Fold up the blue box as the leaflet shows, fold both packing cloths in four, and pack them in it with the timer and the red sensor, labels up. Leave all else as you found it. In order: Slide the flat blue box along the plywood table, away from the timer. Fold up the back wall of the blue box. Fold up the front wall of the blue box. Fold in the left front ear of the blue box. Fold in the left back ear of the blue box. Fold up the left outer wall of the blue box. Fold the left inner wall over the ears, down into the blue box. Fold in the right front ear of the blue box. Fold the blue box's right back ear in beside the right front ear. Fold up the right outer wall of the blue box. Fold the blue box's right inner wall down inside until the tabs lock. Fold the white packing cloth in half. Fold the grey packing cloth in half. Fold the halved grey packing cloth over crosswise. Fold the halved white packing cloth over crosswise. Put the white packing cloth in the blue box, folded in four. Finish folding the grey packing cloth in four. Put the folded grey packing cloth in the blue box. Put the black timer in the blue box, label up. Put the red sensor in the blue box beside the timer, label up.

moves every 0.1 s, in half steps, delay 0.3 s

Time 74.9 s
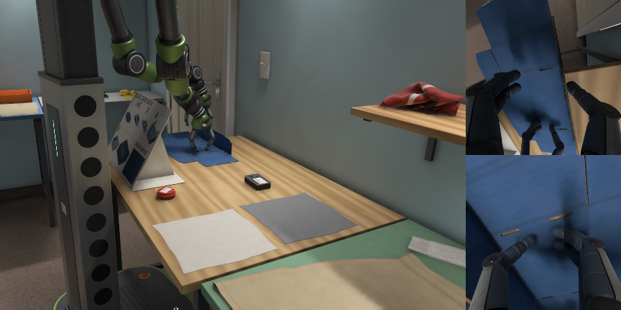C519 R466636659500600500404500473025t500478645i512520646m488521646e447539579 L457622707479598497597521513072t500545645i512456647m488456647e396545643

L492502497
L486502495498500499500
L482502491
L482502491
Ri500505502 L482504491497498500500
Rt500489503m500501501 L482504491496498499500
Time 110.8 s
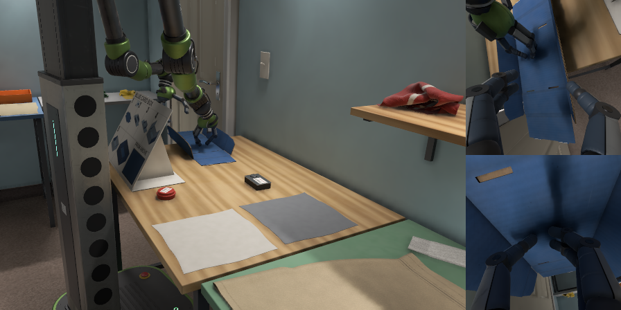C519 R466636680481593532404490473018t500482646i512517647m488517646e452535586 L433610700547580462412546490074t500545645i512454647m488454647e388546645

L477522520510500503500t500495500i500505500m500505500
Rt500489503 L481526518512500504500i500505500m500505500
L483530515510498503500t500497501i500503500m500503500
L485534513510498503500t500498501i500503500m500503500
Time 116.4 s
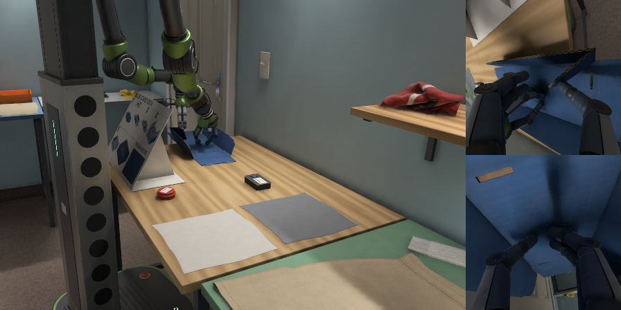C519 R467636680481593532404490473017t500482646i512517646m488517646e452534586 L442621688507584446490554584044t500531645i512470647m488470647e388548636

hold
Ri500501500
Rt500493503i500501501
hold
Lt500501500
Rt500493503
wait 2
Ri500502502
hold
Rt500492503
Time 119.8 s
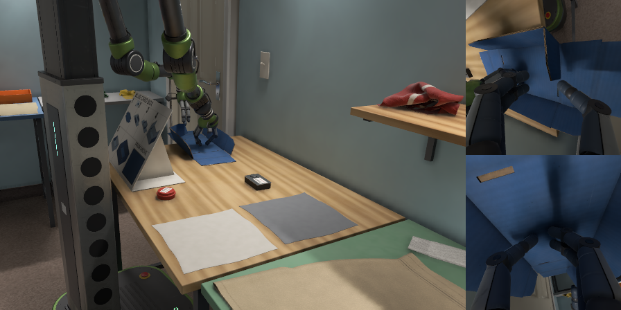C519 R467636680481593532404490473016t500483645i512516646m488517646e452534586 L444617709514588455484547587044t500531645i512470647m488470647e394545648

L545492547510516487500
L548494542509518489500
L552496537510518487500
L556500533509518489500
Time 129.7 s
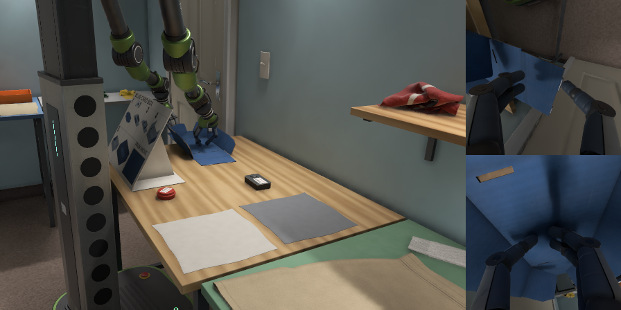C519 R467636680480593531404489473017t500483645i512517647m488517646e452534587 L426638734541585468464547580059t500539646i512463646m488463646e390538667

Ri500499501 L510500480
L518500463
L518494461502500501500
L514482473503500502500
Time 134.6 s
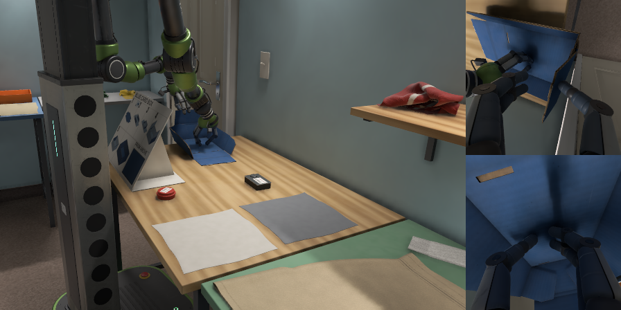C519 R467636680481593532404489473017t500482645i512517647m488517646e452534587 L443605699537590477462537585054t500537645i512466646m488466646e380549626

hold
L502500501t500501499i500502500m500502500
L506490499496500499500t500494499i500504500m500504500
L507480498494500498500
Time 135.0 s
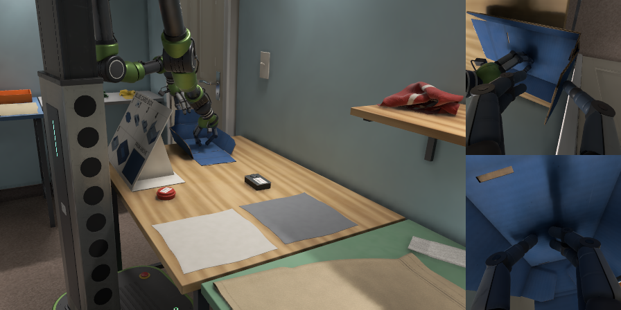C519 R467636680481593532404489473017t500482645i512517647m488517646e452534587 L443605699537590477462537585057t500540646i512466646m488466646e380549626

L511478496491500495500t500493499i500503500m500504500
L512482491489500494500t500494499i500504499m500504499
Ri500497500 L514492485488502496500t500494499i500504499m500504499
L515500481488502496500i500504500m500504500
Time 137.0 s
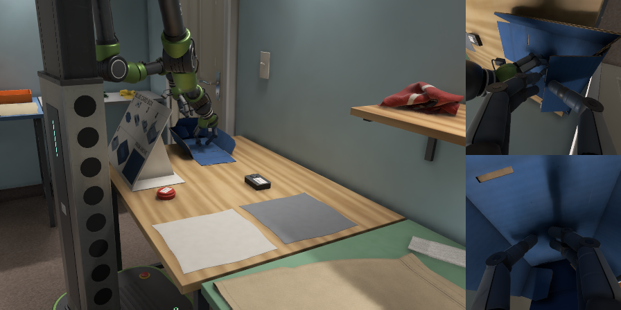C519 R467636680481593532404489473017t500482646i512517647m488517646e452534587 L448607691541582460466554577009t500514642i512488644m488488644e382549629

L496524525489510511500t500499501i500503500m500502500
L495524529491508511500t500499501i500505499m500502500
Ri500497499 L499520524500508513500
L502516514512504514500t500503502i500505499m500499501
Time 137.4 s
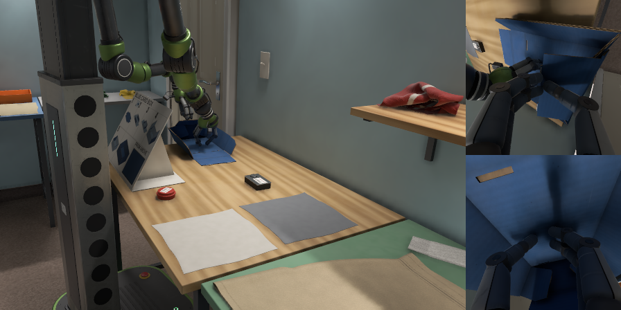C519 R467636680481593532404489473017t500482646i512517647m488517646e452534587 L448611692533581452467557575000t500507640i512490645m488494643e387548636

L505512506523504515500t500507503i500503499m500497502
L506512502529502518500t500509504i500502500m500496502
Ri500499500 L506512499532502517500i500503499m500496501
L506512499532500517500t500508504i500503499m500495501
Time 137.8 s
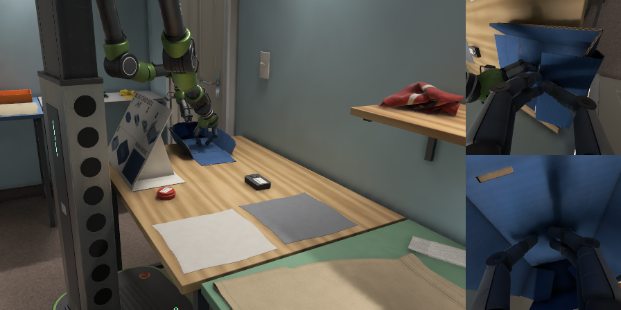C519 R467636680481593532404490473016t500483646i512515646m488517646e452534587 L447613695525585454465552578000t500506640i512487646m488494644e389547638

Ri500501500 L506510499532500517500t500508504i500501499m500495501
L506508499532502517500i500501499m500495501
Ri500501501 L506508499526502515500t500507503i500504499
Ri500502501 Lt500507503m500498501
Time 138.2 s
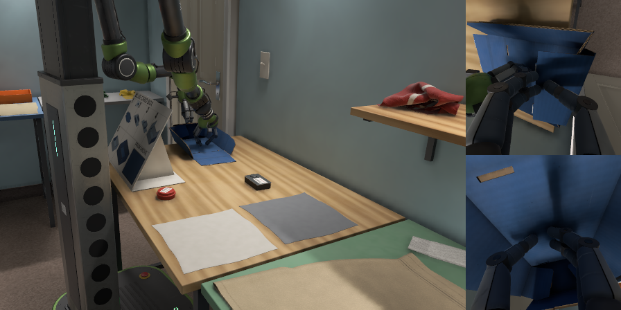C519 R467636680481593532404490473016t500483646i512514646m488517646e452534587 L447614695515594470462534586008t500510643i512482648m488488646e388548634

Lt500506502i500508498
Li500510498
Ri500503501 Li500511497
Li500512497
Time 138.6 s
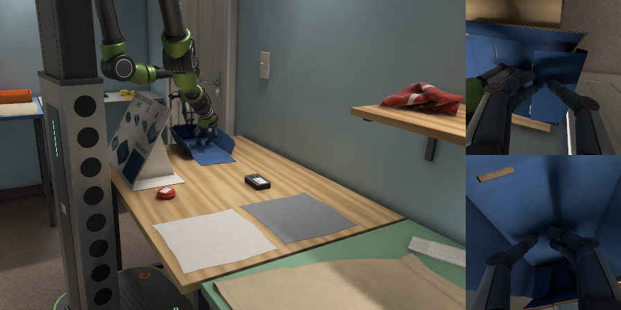C519 R467636680481593532404490473016t500483646i512515646m488517646e452534587 L448615695508598480461522589017t500516645i512479648m488485646e388548632

Lt500501501i500508498
Ri500504501 L501506506495500496500t500496499i500508497m500503499
L501506508486500492500t500491496i500511496m500507497
Rt500486503i500504501 L500504510477498490500t500486494i500516494m500511496
Ri500504501 L500504510476498489500t500484492i500520493m500512495
L500502510483500492500t500486493i500519493m500511495
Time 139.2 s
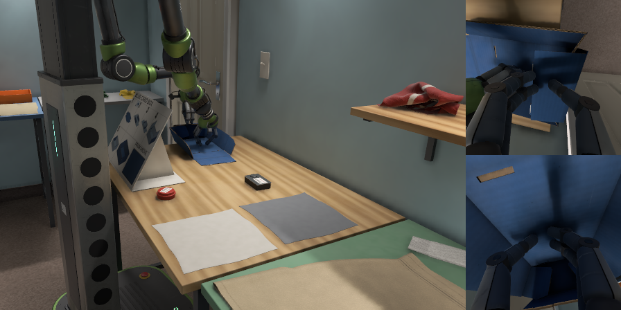C519 R467636680481593532404490473016t500483646i512515646m488517646e452534587 L448615695510597478461525589013t500514644i512479648m488488645e388548633

Ri500504502 L500504507t500494497i500512496m500506498
Rt500486504i500505502 L499506504504500501500t500495498i500510496m500505498
L500508503515498507500t500494497i500511495m500506497
L502508501523500510500i500512495m500507497
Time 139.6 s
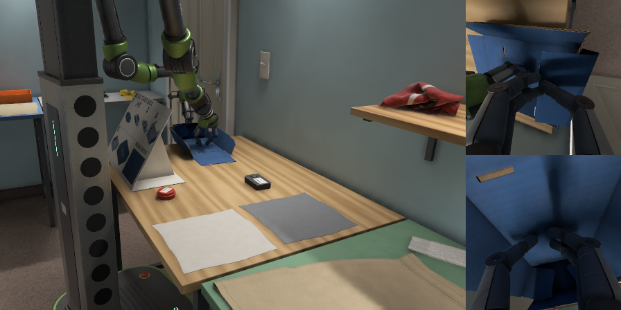C519 R467636680481593532404490473016t500483645i512516646m488517646e452534587 L447614696514593467463536585000t500501639i512490644m488496642e389548636

Rt500485504 L500508503527500511500t500496498i500510496m500505498
L500508503527500511500t500502501i500505499m500501500
Ri500506502 L500510503529500512500t500508504i500500501m500496502
Rt500485505i500506503 L500510503529500512500t500513505i500496502m500492503
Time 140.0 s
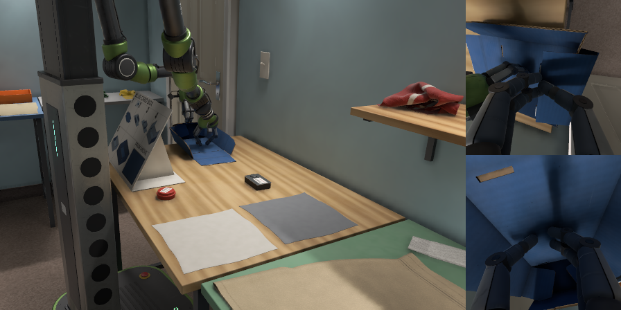C519 R467636680481593532404490473017t500482645i512516646m488517646e452534587 L447614696511596474461528588000t500500639i512489644m488496642e388548633

L500510503527500511500i500498502
Ri500506503 L500510503520500507500t500499500i500507499m500501500
Lt500486494i500516495m500510496
Rt500485504 Lt500481490i500521492m500514493
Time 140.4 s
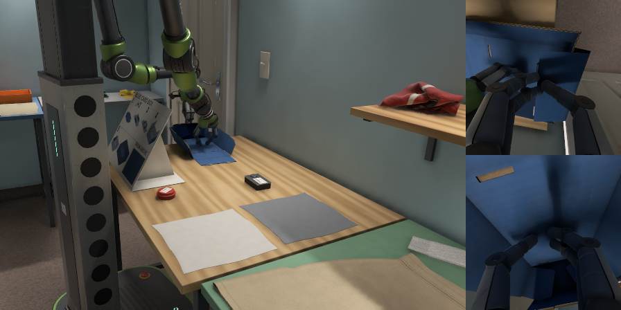C519 R467636680481593532404490473017t500482646i512516646m488517646e452534587 L447614696504600491460510591009t500512643i512481646m488489645e387549631

Ri500507502 Lt500487492i500520493m500511495
Lt500495498i500510498m500506498
Lt500503501i500502500m500499501
Lt500508504i500497502m500494503
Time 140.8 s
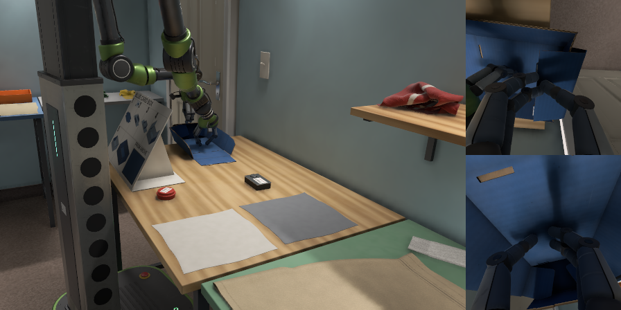C519 R467636680481593532404490473017t500482646i512516647m488517646e452534587 L447614696502600495460505591000t500500638i512491642m488496642e387549630

Lt500513505i500493503m500490504
Rt500485503 L504500505492500497500
L507486510482500491500t500507503i500497502
L508474516470500487500t500505502i500498502m500493503
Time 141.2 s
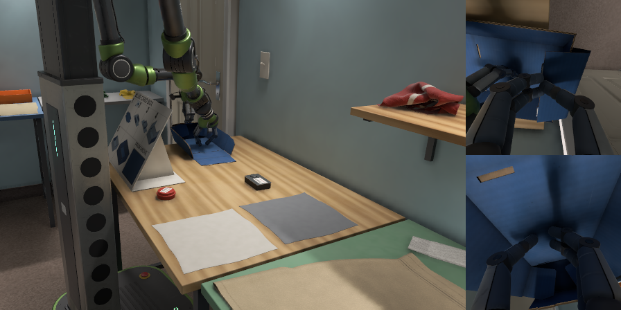C519 R467636680481593532404490473017t500483646i512516647m488517646e452534587 L447615697502600496459505591000t500508642i512489644m488494643e387549630

L507470520467500484500t500504501i500498501m500494502
Rt500485504 L501474521467500484500t500505500i500495500m500492501
L499480522470500487500t500504500i500495500
L495484524473500489500t500505500i500492500m500494500
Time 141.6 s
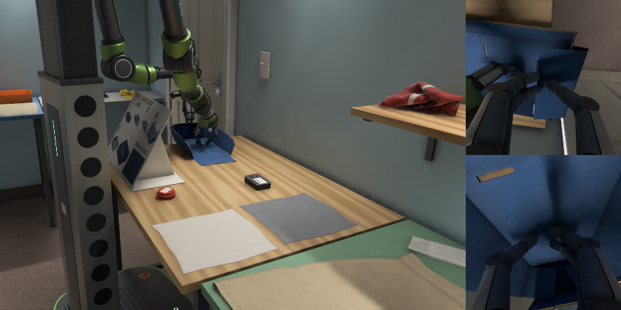C519 R467636680481593532404489473017t500482645i512516646m488517646e452534587 L448611698508598482460520590014t500516645i512484647m488486646e389548633

L492488527477500490500t500505501i500496500
L488492529477500490500t500507501i500496500m500495500
Rt500484504 L488494529477500490500t500507500
L488498529477500490500t500509500i500495500m500495500
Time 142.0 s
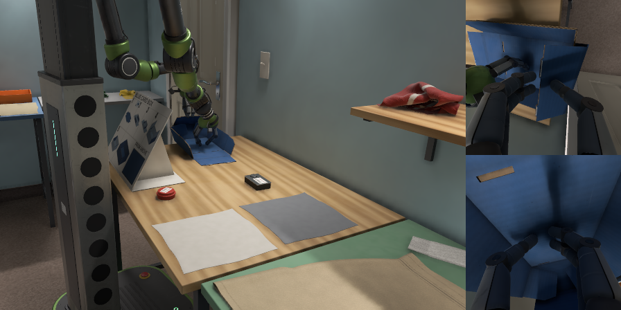C519 R467636680481593531404489473017t500483645i512517646m488517646e452534587 L448608701514593467462536585025t500521645i512478646m488479647e391547639

L488500529479500491500t500507500m500496500
L489502527482500491500t500508500i500494500m500494500
L489502527483500492500i500496500
L489504527483500492500t500507500i500495500m500494500
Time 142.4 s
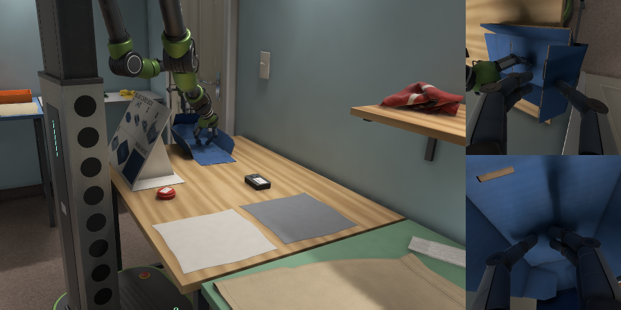C519 R467636680481593531404489473017t500483645i512517646m488517646e452534587 L446607705520587455464549580039t500530645i512474647m488474647e393545646

L489504527483500492500t500502500m500496500
L491504525483500492500t500501500i500494500m500495500
L491504521483500492500i500496500m500496500
L494504518485500493500t500502500i500494500m500494500
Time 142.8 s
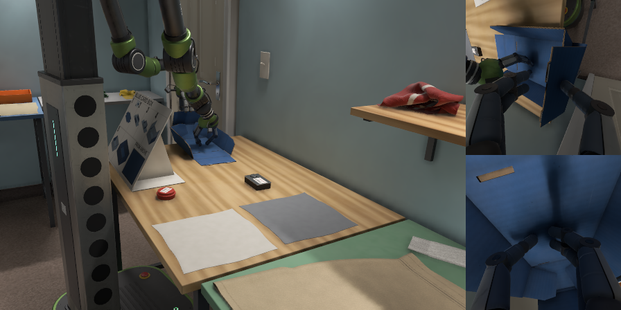C519 R467636680481593531404489473017t500483645i512517646m488517646e452534587 L444607710524581446467559574052t500538645i512469647m488468647e395543653

L495506514486500495500
L496508512488500496500t500505500i500494500m500494500
L497510510488500496500
L497514508488500496500t500506500i500494500m500494500
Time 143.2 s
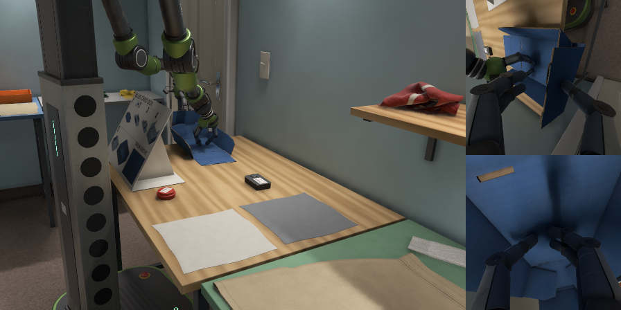C519 R467636680481593531404489473017t500483645i512517646m488517646e452534587 L442608713527574439470567568059t500539645i512463647m488463647e396540660

L498514509489500494500i500496500m500496500
L498514506489500494500t500505500i500494500m500495500
L499512504489500494500t500504500i500496500m500496500
Rt500483504 L499512502491500495500t500505500i500494500m500494500
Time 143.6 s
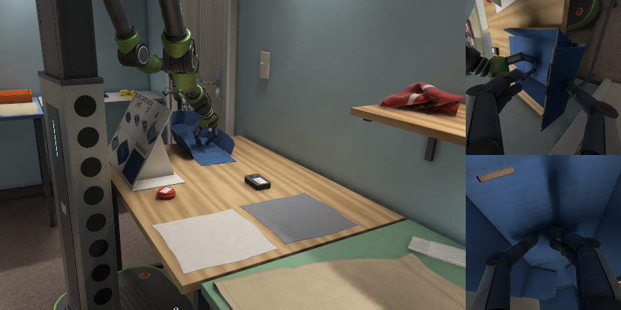C519 R467636680481593531404489473017t500483645i512517646m488517646e452534587 L442610715529569433472573563070t500544646i512457647m488457647e397538665

L502512501492500497500t500504500i500496500
L501510498t500506500i500495500m500494500
L501510498496500499500t500504500i500496500
L502508497t500506500i500494500m500495500
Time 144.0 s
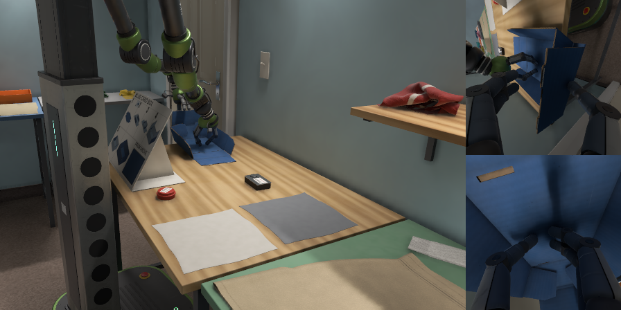C519 R467636680481593531404489473017t500483645i512517646m488517646e452534587 L441611715531563429475577558081t500550646i512451647m488451647e397535669

L504510495496500499500t500504500
L505508494t500505500i500494500m500495500
L505508491496500499500i500496500
L505508491497500498500t500505500i500495500m500494500
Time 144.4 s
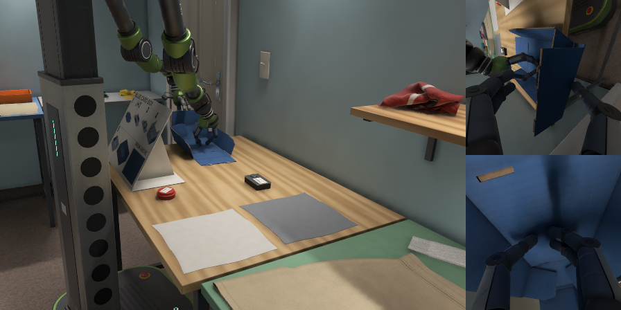C519 R467636680481593531404489473017t500483645i512517646m488517646e452534587 L442613715532561428475579556093t500556646i512445647m488446647e398534671

Ri500507502 L506508489497500498500t500504500
L507508488497500498500t500506500i500495500m500494500
L508506486t500505500
L507506488497500500500t500504500
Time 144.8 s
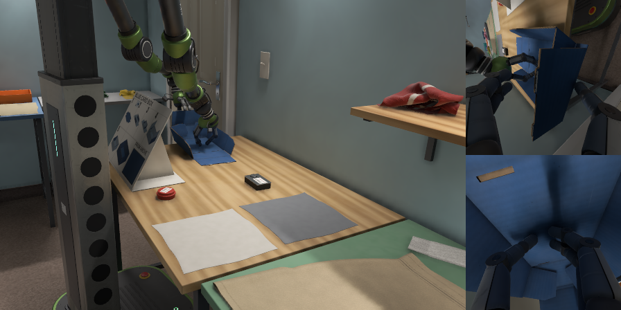C519 R467636680481593531404489473017t500483645i512517646m488517646e452534587 L442614713532559426476580554104t500561646i512440647m488440647e398534672

Ri500507503 Lt500501500
Lt500499500
Rt500482505
hold
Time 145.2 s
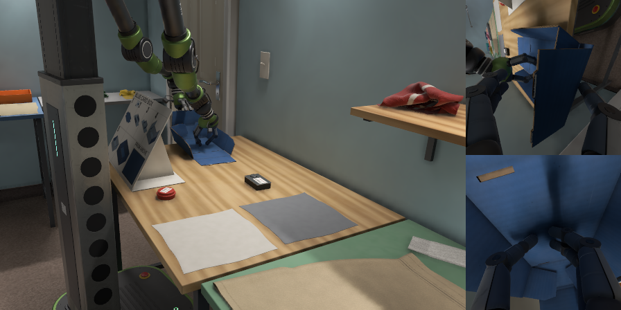C519 R467636680481593531404489473017t500483645i512517646m488517646e452534587 L443615711533558425476581553115t500567646i512436647m488435647e399534671

Lt500499500
L501500498498500499500
L507492490
L515486481495500496500i500499500m500499500
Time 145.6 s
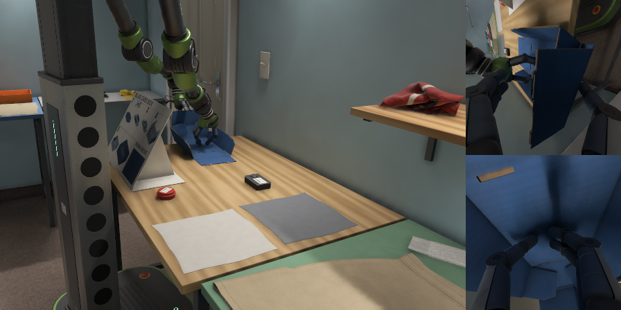C519 R467636680481593531404489473017t500483646i512517647m488517646e452534587 L443615711533558425476582553114t500566645i512436647m488435647e399534671

L518486476494500498500t500496501i500502500m500502500
L518488476494500498500t500491502i500506501m500506501
L515494481494500498500t500487503i500509502m500509502
L513498483t500495501i500503501m500503501
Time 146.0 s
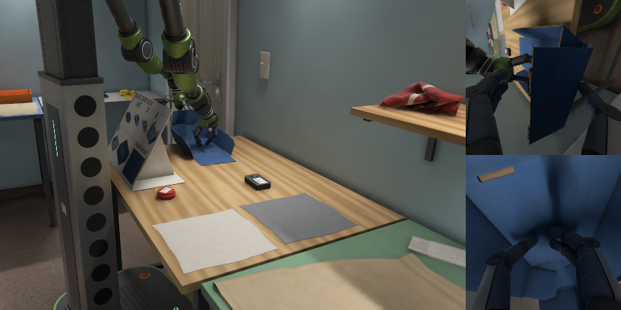C519 R467636680481593531404489473017t500483646i512517647m488517646e452534587 L445614709534556424477583551113t500566645i512436647m488435647e398535669

Rt500481504 L511500486494500498500t500498500i500501500m500501500
L510500487
L506500492497500498500
Lt500498500i500501500
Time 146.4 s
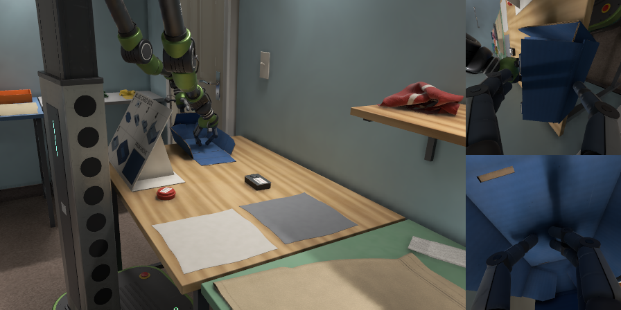C519 R467636680481593531404489473017t500483646i512517647m488517646e452534587 L447613706534554423478584549099t500558647i512442648m488441648e399536668

L502502497498500499500m500501500
Lt500497500
hold
L503502500t500497500i500501500
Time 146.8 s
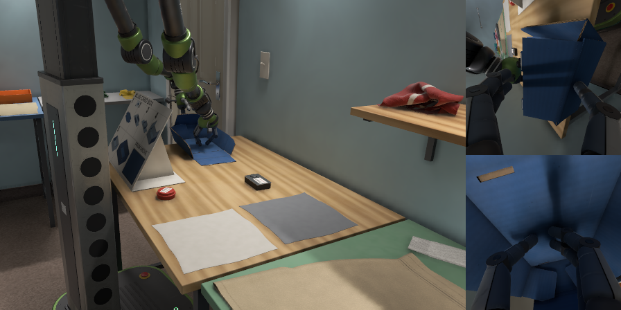C519 R467636680481593531404489473017t500483646i512517647m488517646e452534587 L448613705534553422479585548100t500559647i512442648m488441648e399536667

Li500502499m500501499
Ri500507502 Lt500497500
Lt500496500i500502499m500502499
Lt500495500i500502500m500503500
Lt500495500i500503500m500503500
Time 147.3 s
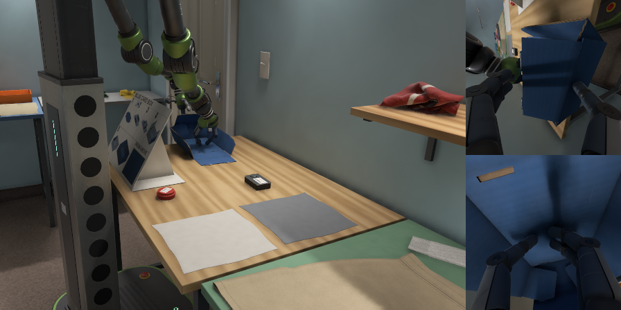C519 R467636680481593531404489473017t500483646i512517647m488517646e452534587 L448613705534552422479585548096t500557646i512445647m488443647e399536668

Lt500494500i500503500m500503500
Lt500494500i500503500m500503500
Lt500494500i500503500m500503500
Lt500494500i500503500m500504500
Rt500480503 Lt500501500i500499500m500500499
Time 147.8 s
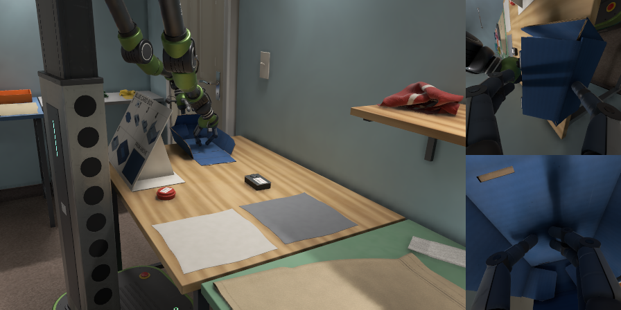C519 R467636680481593531404489473017t500483646i512517647m488517646e452534587 L448613705534552422479585548090t500554646i512448647m488446647e399536668

Lt500499500i500500499m500499500
L501502498t500494500i500503500m500502500
Rt500481504 L501504498i500504500m500503500
L503506500t500493500i500504500m500504500
L502506501t500493500i500504500m500504500
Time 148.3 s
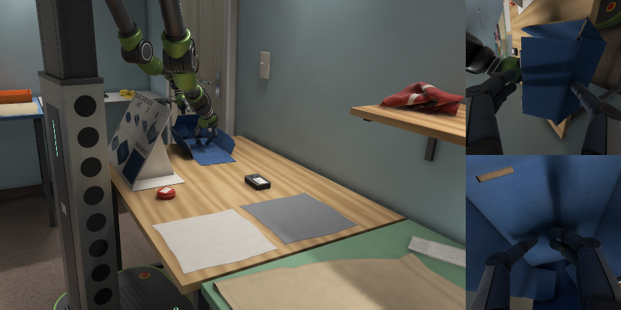C519 R467636680481593531404489473018t500482645i512516646m488517646e452534587 L448613705535552422479585548086t500553645i512450647m488449647e399536668

L502506501t500493500i500504500m500504500
Rt500482505i500508503 L500508503t500493500i500504500m500504500
L500508503t500493500i500504500m500504500
L500510503t500493500i500504500m500504500
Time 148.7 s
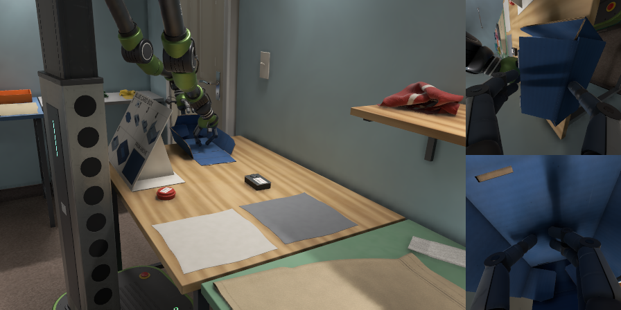C519 R467636680481593531404489473018t500482645i512516646m488517646e452534587 L448614705535552422479585548076t500548645i512455647m488453647e399535669

L499510504t500493500i500504500m500505500
Ri500508503 L499510504t500493500i500505500m500505500
L498510506t500494500i500505500m500505500
L498510506t500494500i500505500m500505500
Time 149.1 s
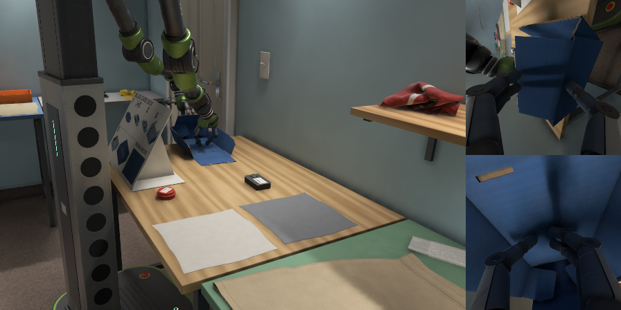C519 R467636680481593531404489473017t500482645i512516646m488517646e452534587 L447615706535552422479585548066t500542645i512459647m488458647e400534670

Lt500494499i500505499m500505499
L500504500503500502500t500494499i500505499m500505499
L502504497511500506500t500494499i500505499m500504499
L503504492518500509500t500495500i500504500m500504500
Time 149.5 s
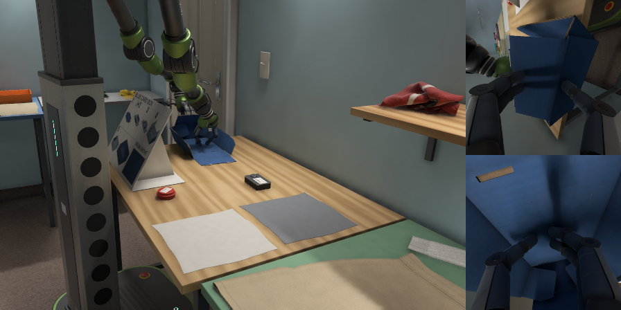C519 R467636680481593531404489473017t500482645i512516646m488517646e452534587 L447617707535552422479585548055t500536645i512464647m488463647e400532673

Rt500481505 L506502489523500510500t500496500i500504500
L506502489524500511500t500498500
L506504489524500511500t500502500i500499500m500498500
Ri500508503 L506506489523500510500t500506501i500495501m500495501
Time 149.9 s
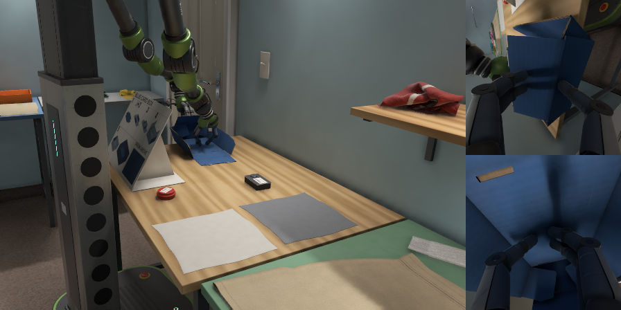C519 R467636680481593531404489473017t500482645i512517646m488517646e452534587 L447617706532560427476580555045t500531645i512469646m488469646e399536666

L506506489523500510500t500507501i500494501m500495501
L505504494520500507500i500494501
L504502495i500495500m500498500
Li500496500
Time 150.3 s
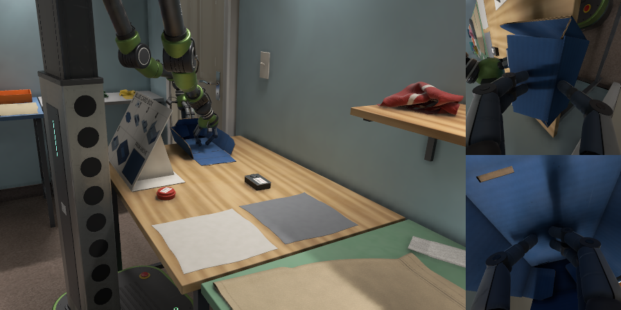C519 R467636680481593532404489473017t500482646i512517647m488517646e452534587 L448618705529570435471571564050t500534645i512467646m488466646e397541657

hold
Li500501500
Lm500498500
L503502500502500501500
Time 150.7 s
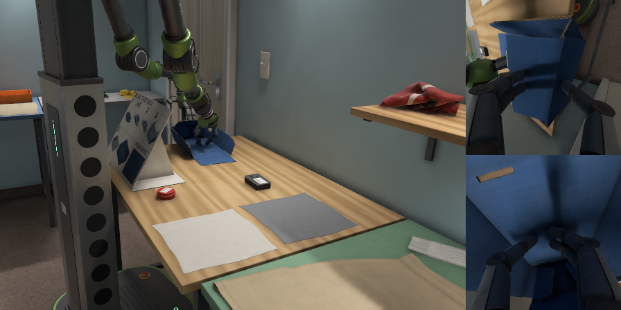C519 R467636680481593531404489473017t500482646i512517647m488517646e452534587 L448618704527575440470566569057t500538646i512462647m488464647e396542654

L502504497508500503500
L502506497512500507500
L504508495515500507500
Ri500507503 L504508495517500508500i500501500m500501500
L504508495518500506500i500502500m500501500
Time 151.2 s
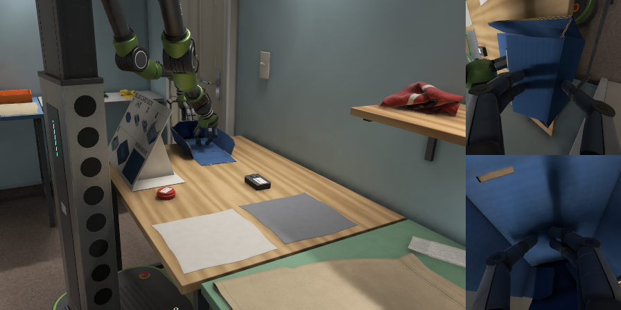C519 R467636680481593531404489473017t500482646i512517647m488517646e452534587 L448619704526577442469563571058t500538646i512463646m488463646e396543653

L504508495517500508500
L502506497514500505500
hold
Rt500482504i500508502
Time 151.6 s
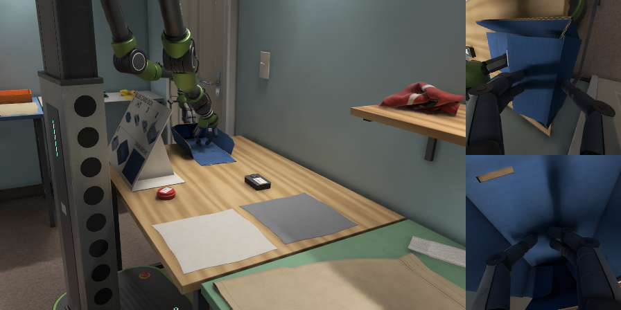C519 R467636680481593532404489473017t500482646i512516647m488517646e452534587 L448620703522584450466555576058t500538646i512462646m488463646e395544648

Li500503501
hold
hold
L504508498506500505500t500499500i500503500m500501500
